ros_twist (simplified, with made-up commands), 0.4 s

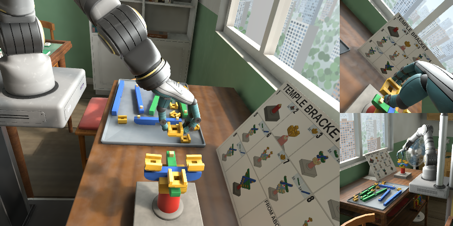R 466 -272 216, 1 0 -100, 100 -1 1, 27, tips 13 19 104, 20 58 106, 6 59 105. Base. Camera 398 -684 493, 11 85 -51, 99 -7 10

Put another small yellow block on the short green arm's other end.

twist: {linear: {x: 0.000, y: -0.023, z: -0.018}, angular: {x: 0.00, y: 0.00, z: 0.00}}
gripper: {position: 0.013}
thumb: {thumb_x: 0.000, thumb_y: 0.000, thumb_z: 0.000}
index: {index_x: 0.000, index_y: 0.000, index_z: 0.000}
middle: {middle_x: 0.000, middle_y: 0.000, middle_z: 0.000}
cmd_vel: {linear: {x: 0.000, y: 0.000}, angular: {z: 0.000}}
